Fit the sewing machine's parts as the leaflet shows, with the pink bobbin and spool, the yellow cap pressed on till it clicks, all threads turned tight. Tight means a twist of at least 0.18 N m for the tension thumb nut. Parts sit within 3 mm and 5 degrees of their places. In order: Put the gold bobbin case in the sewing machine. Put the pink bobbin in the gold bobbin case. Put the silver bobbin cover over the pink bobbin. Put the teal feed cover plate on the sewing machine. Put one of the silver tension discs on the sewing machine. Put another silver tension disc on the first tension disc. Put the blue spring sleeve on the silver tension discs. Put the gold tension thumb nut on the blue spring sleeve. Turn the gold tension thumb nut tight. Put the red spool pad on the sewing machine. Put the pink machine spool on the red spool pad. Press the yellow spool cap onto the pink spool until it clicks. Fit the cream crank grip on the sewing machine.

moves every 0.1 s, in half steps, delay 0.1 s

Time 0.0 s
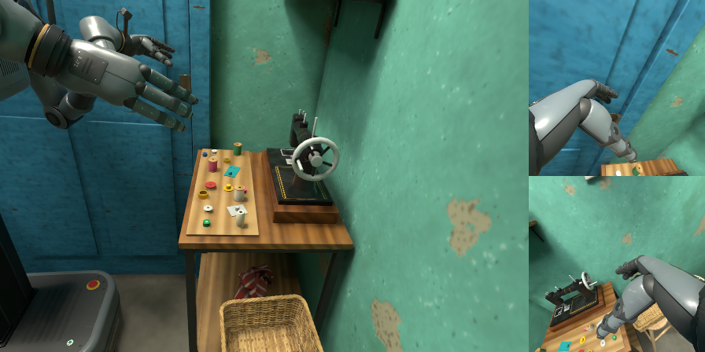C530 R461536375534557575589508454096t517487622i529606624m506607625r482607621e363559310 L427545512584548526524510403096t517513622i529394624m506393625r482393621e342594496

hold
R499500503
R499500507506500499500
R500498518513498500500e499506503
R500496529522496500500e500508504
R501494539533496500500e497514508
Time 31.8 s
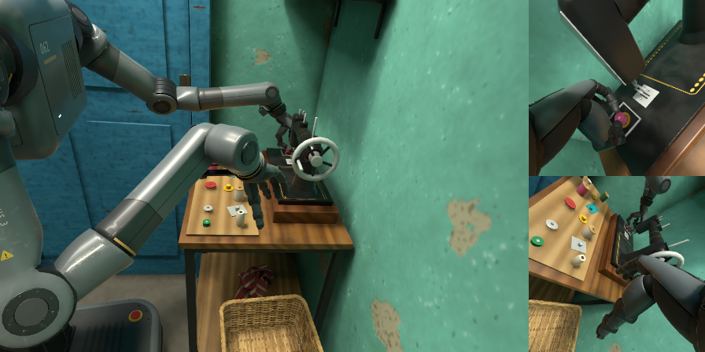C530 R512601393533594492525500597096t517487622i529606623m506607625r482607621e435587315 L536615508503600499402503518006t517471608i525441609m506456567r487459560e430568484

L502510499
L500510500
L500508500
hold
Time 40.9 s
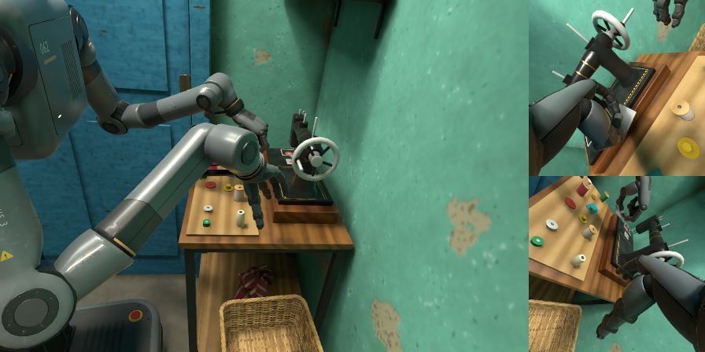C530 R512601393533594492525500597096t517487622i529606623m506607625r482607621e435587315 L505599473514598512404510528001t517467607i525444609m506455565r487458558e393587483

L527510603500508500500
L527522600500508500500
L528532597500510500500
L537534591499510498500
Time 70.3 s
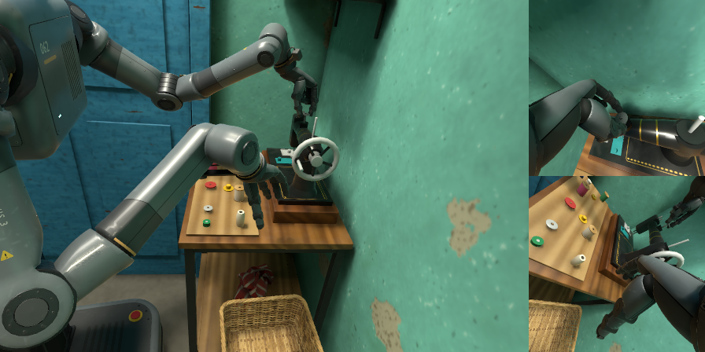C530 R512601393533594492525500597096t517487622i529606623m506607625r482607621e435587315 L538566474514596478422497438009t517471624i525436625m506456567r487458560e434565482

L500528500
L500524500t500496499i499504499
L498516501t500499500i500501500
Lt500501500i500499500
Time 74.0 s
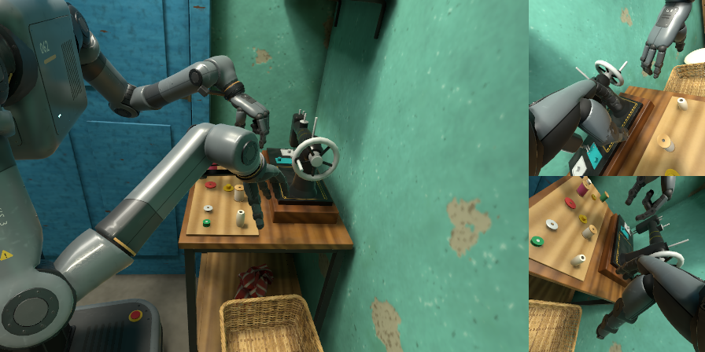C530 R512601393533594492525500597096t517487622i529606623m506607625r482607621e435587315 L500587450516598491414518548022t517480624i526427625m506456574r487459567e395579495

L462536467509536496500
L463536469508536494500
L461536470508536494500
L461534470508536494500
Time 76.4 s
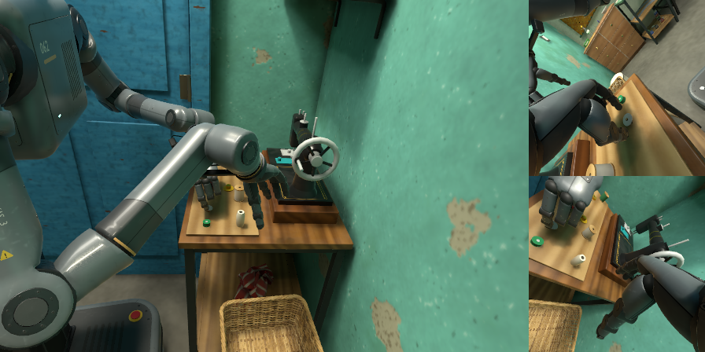C530 R512601393533594492525500597096t517487622i529606623m506607625r482607621e435587315 L474622428526597495487508599022t517480624i526427625m506456574r487459567e385576499

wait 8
L500512500t500498500i500502500
L501522497
L501522497
L500518500
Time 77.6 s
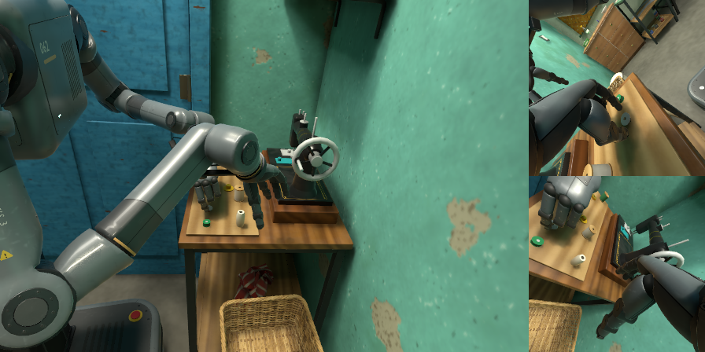C530 R512601393533594492525500597096t517487622i529606623m506607625r482607621e435587315 L474625427526597495487508599020t517479624i526429625m506456574r487459567e385577498

L498512501
hold
hold
Lt501497500i500505500
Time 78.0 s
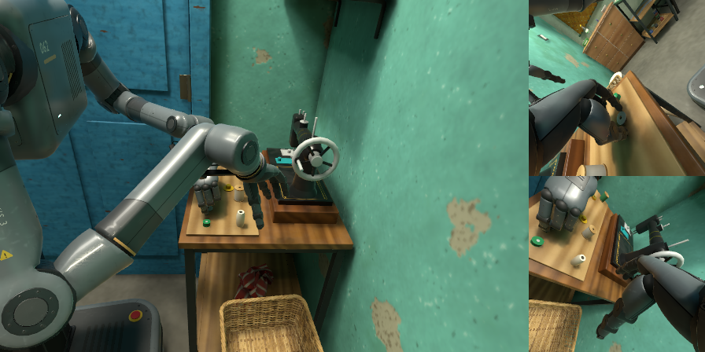C530 R512601393533594492525500597096t517487622i529606623m506607625r482607621e435587315 L474627427526597495487508599019t516478624i526429625m506456574r487459567e385577498

Lt500495500i499507500
Li499507500
Lt500495500i499508499
Lt501495500i500502499
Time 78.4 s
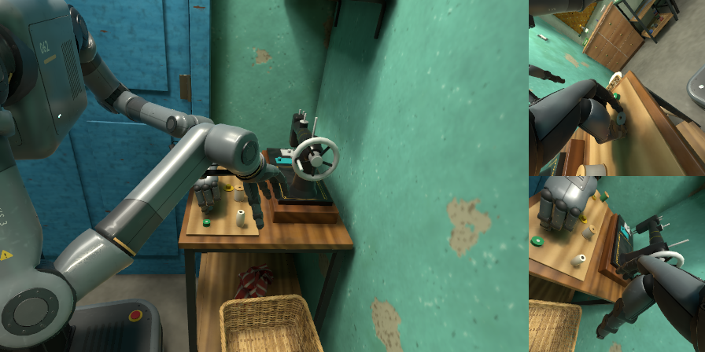C530 R512601393533594492525500597096t517487622i529606623m506607625r482607621e435587315 L474627427526597495487508599013t516474624i525435626m506456574r487459567e385577498

Lt501495500
Lt501497499i500506498
Lt501495499i499510498m500500498r500500498
Lm500500497r500500497
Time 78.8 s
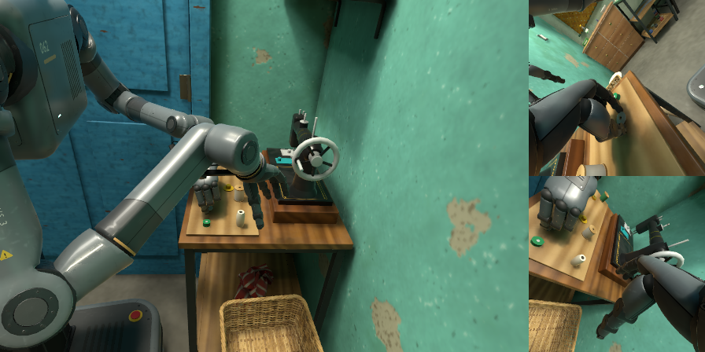C530 R512601393533594492525500597096t517487622i529606623m506607625r482607621e435587315 L474627427526597495487508599010t516472624i525436625m506456574r487459566e385577498

Li499508498
Lt501495499m500500497r500500497
Lm500500497r500500497
hold
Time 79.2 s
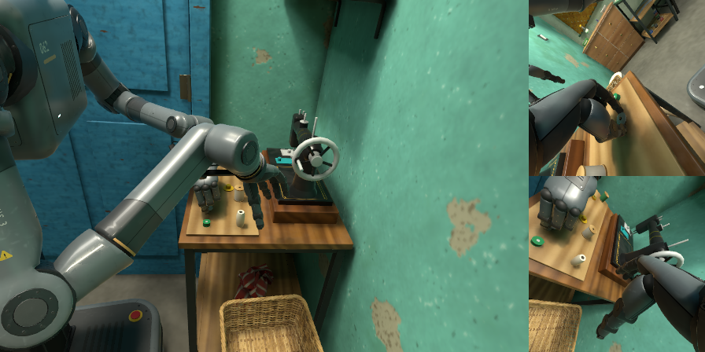C530 R512601393533594492525500597096t517487622i529606623m506607625r482607621e435587315 L474627427526597495487508599010t516473624i525437625m506456570r487459562e385577498

L501500502m500500497r500499498
L501492502
L501484502
L504474503
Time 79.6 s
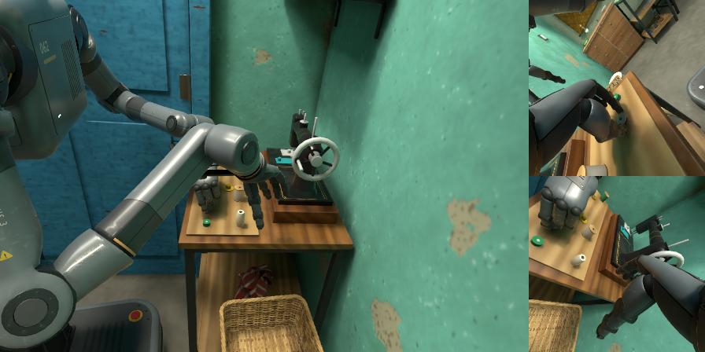C530 R512601393533594492525500597096t517487622i529606623m506607625r482607621e435587315 L474625427525597495487508599010t516473624i525437625m506456567r487458560e385577498

L509464505500498500500e505498502
L527452516500488500500
L547442529500478500500
L559436541500472500500
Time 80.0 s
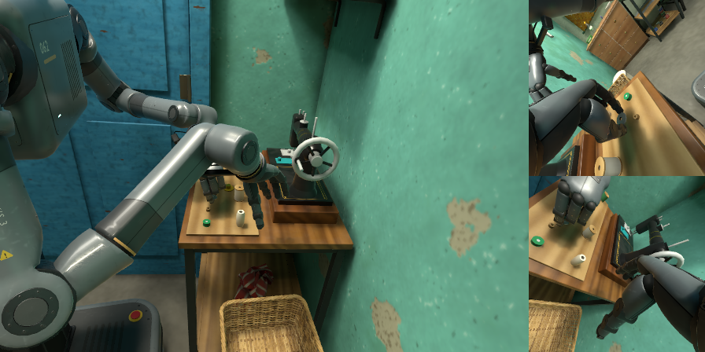C530 R512601393533594492525500597096t517487622i529606623m506607625r482607621e435587315 L479615431526597498479508597010t516473624i525437625m506456567r487458560e388576499

L565436544500468500500
L568436545500468500500
L567434543500468500500
L568434545502468499500
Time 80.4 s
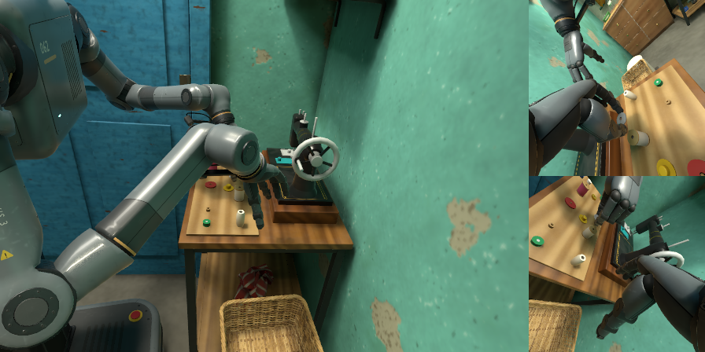C530 R512601393533594492525500597096t517487622i529606623m506607625r482607621e435587315 L494602441525597503456508590010t516473624i525437625m506456567r487458560e395574500

L568434545502468499500
L570434544500468500500
L568436545500470500500
L568436545502470499500
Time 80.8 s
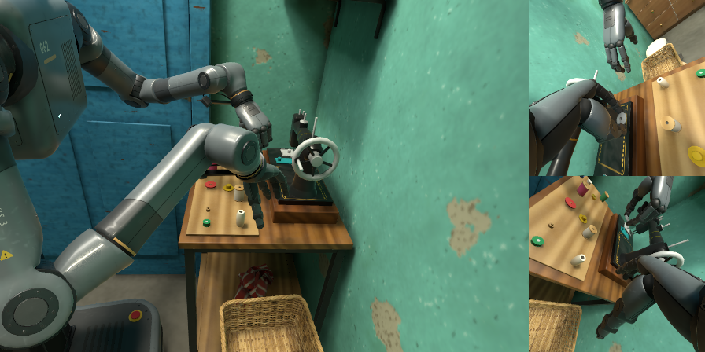C530 R512601393533594492525500597096t517487622i529606623m506607625r482607621e435587315 L508588451523597509437508577010t516473624i525437625m506456567r487458560e406571499

L568434545501468497500
L567436543501468497500
L567436543500470500500
L568434545500470500500
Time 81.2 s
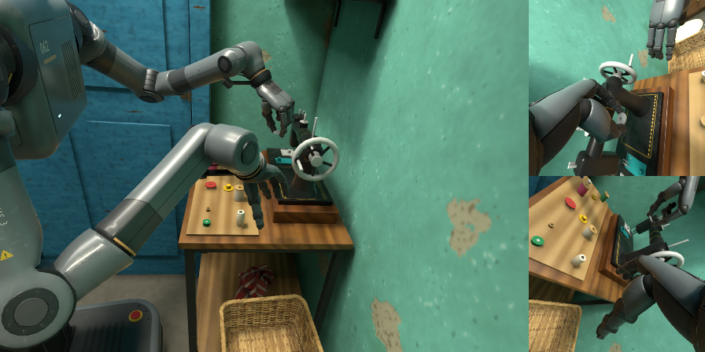C530 R512601393533594492525500597096t517487622i529606623m506607625r482607621e435587315 L523574461521597515421508560010t516473624i525437625m506456567r487458560e419564498

L568436545502468499500
L564440542502470499500
L555450536502474499500
L536480525501482497500
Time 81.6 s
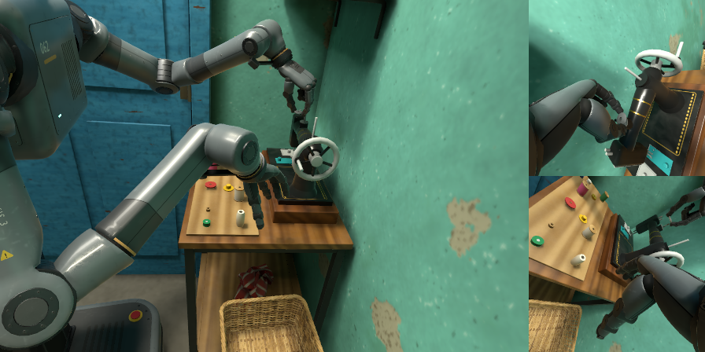C530 R512601393533594492525500597096t517487622i529606623m506607625r482607621e435587315 L536561471517597519409508542010t516473624i525437625m506456567r487458560e431555495

L518508514501492497500
L505514506
L501506502
hold
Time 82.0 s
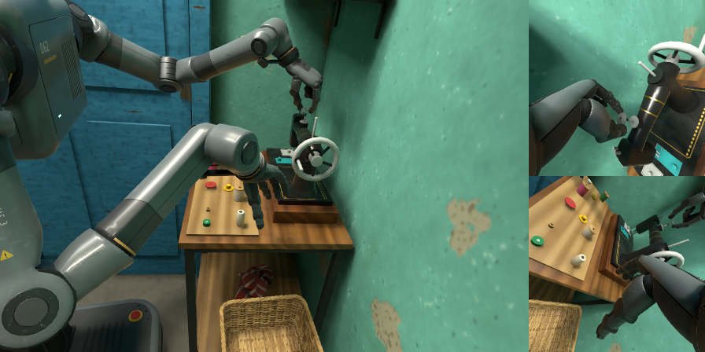C530 R512601393533594492525500597096t517487622i529606623m506607625r482607621e435587315 L539562473517597520408508538010t516473624i525437625m506456567r487458560e431555495

hold
hold
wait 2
L502506499
L503512496
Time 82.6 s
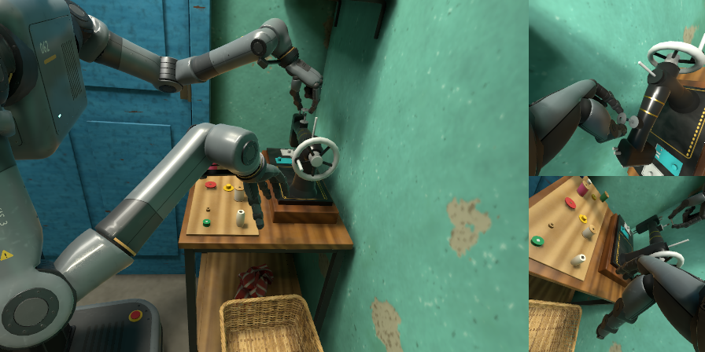C530 R512601393533594492525500597096t517487622i529606623m506607625r482607621e435587315 L539562473517596520408508538010t516473624i525437625m506456567r487458560e431555495

L503516496
L502512499
L500508500
hold
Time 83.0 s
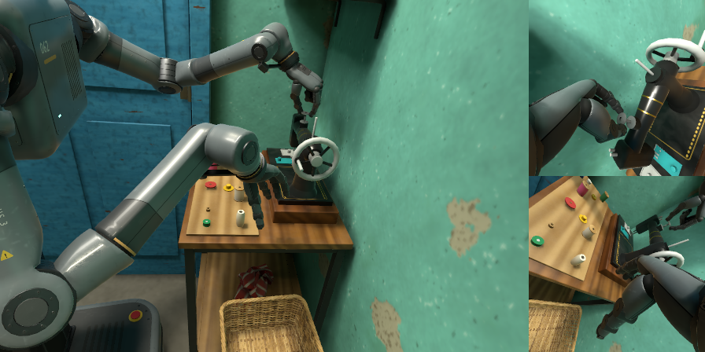C530 R512601393533594492525500597096t517487622i529606623m506607625r482607621e435587315 L539565472517596520408508538010t516473624i525437625m506456567r487458560e431556494

hold
hold
L500510500
L500520500
L500524500
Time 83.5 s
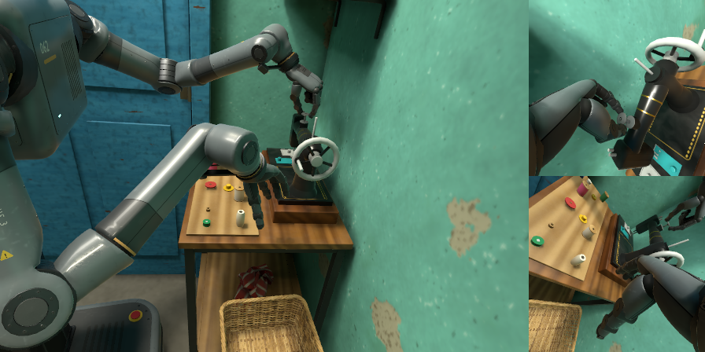C530 R512601393533594492525500597096t517487622i529606623m506607625r482607621e435587315 L539567472517596520408508538010t516473624i525437625m506456567r487458560e430557494

L500520500t500496499i500505499r500500499
L500512500t500499500i500502500r500500499
Lt500501500i500499500r500500501
Li500499500r500500501
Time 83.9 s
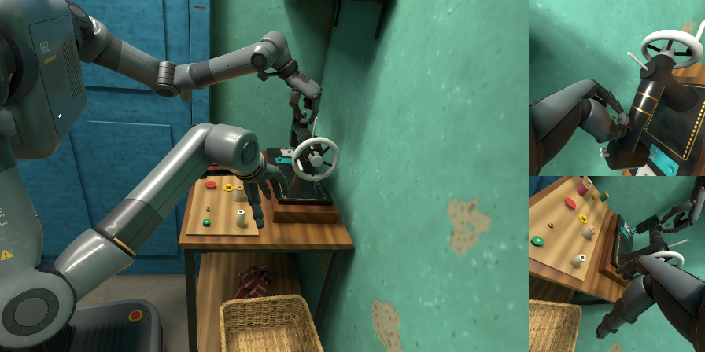C530 R512601393533594492525500597096t517487622i529606623m506607625r482607621e435587315 L539570472517596520408508538011t516474624i525437626m506456567r487458560e430559494

Lt500502500i500498500
Lt500502500i500497500
Lt501505500i501493500m500500501r500500501
Lt501503500m500500504r500501503
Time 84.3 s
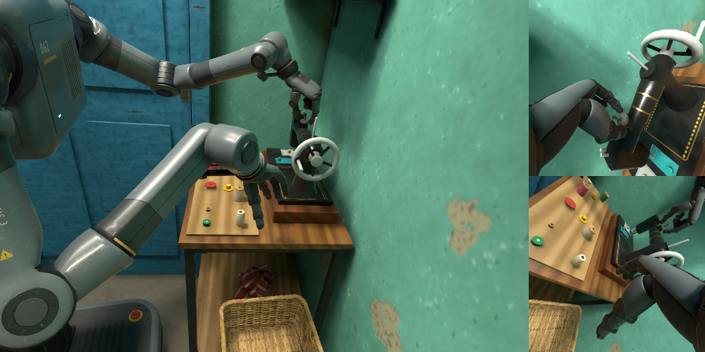C530 R512601393533594492525500597096t517487622i529606623m506607625r482607621e435587315 L539571472517596520408508538015t516476624i525434626m506456567r487458561e430559494

Lm500500506r500501504
Li500499500r500501504
Lm500500504r500500503
Lr500500502
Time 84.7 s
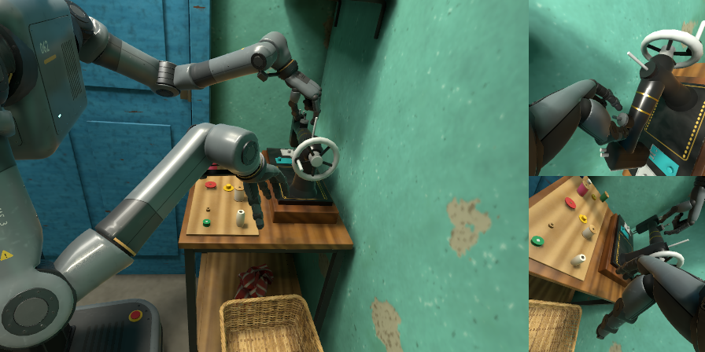C530 R512601393533594492525500597096t517487622i529606623m506607625r482607621e435587315 L539570472517596520408508538020t517478624i526429626m506456573r487460565e430559494

hold
hold
L497474499
L493450499500498500500t500498500i500502500
L466448498500496500500
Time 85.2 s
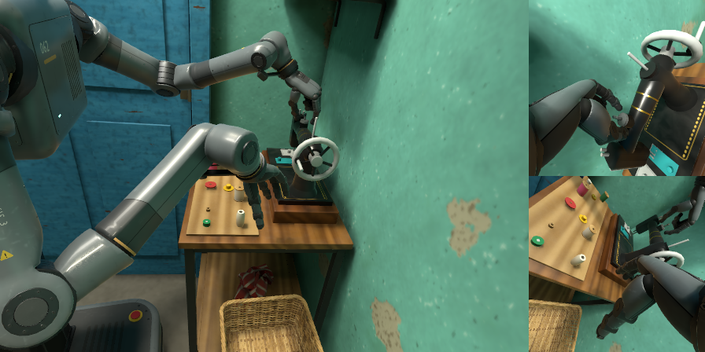C530 R512601393533594492525500597096t517487622i529606623m506607625r482607621e435587315 L539567472517596520408509538020t517479624i526429626m506456575r487460566e431557494

L436466500502494499500
L416500515502492499500
L412532529502490499500
L416552538500488500500e411546522
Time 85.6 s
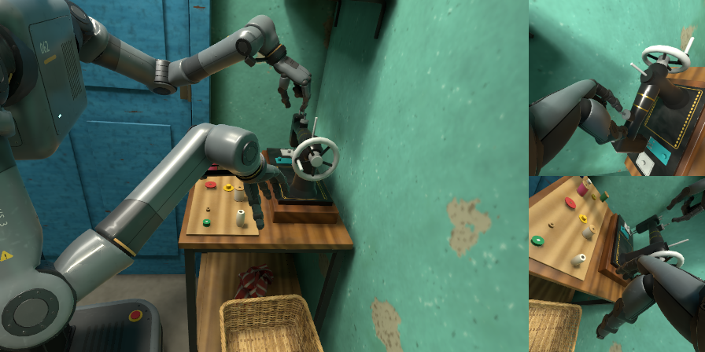C530 R512601393533594492525500597096t517487622i529606623m506607625r482607621e435587315 L528562473517596522407509535017t517477624i526431626m506456575r487460566e424559498

L420556542502488499500
L423560543502488499500
L423562543503488501500
L424562545503488501500
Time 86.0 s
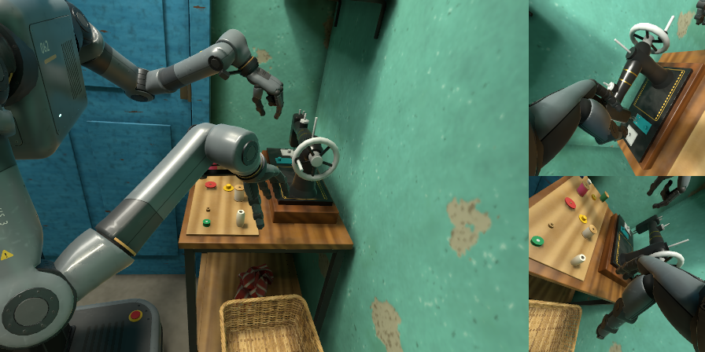C530 R512601393533594492525500597096t517487622i529606623m506607625r482607621e435587315 L508575482516596524404510526017t517477624i526431626m506456575r487460566e398569503

L424562545502488499500
L426562544502490499500
L426560544502490499500
L426560544502490499500
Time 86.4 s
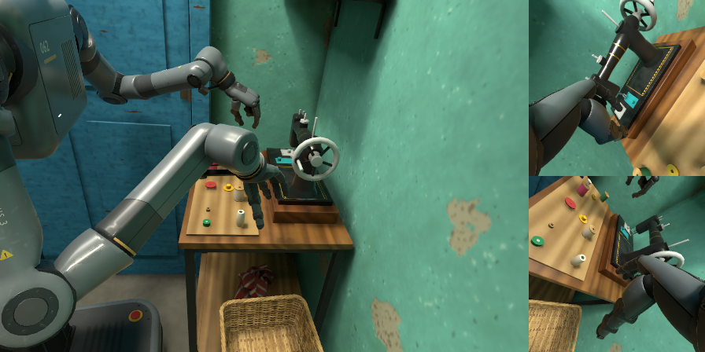C530 R512601393533594492525500597096t517487622i529606623m506607625r482607621e435587315 L492588492515595527402511518017t517477624i526431626m506456575r487460566e376572502

L428560543502488499500
L426560544503488501500
L426560544504490500500
L426562544504490498500
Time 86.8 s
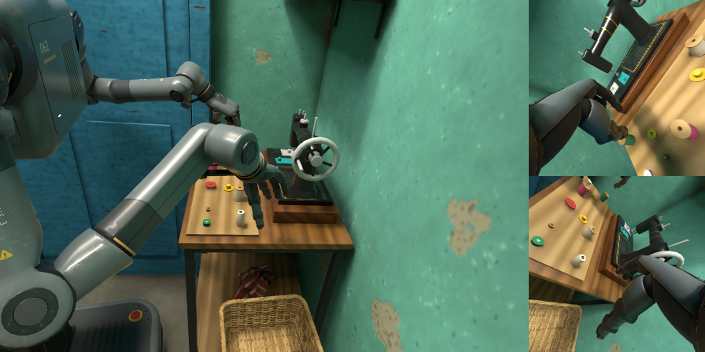C530 R512601393533594492525500597096t517487622i529606623m506607625r482607621e435587315 L478599500514595529401511511017t517477624i526431626m506456575r487460566e360572498

L426562544502488499500
L429560542502488499500
L438558536502490499500
L457556522
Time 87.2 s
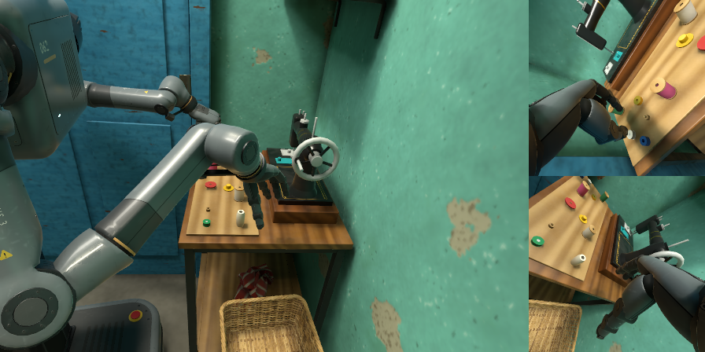C530 R512601393533594492525500597096t517487622i529606623m506607625r482607621e435587315 L460614511512594532401512502017t517477624i526431626m506456575r487460566e341570487

L479548512
L495528503
L500510500
hold
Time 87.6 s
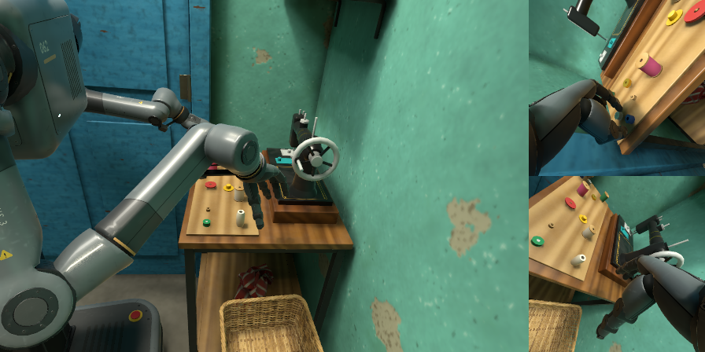C530 R512601393533594492525500597096t517487622i529606623m506607625r482607621e435587315 L456622513512594532401512501017t517477624i526431626m506456575r487460566e339571485

hold
hold
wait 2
L502508499t500497499i499504499
L504518498t500493499i499508498m500500498r500500498
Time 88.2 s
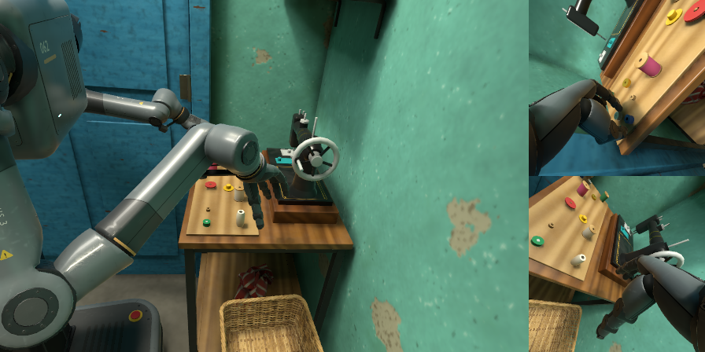C530 R512601393533594492525500597096t517487622i529606623m506607625r482607621e435587315 L456623513512594532401512501016t517476624i525432625m506456575r487460566e340572484

L502522499t501498499i500503499m500500501r500500501
L500518500t500500501i500499500m500500501r500500501
L500512500t500502501m500500501
hold
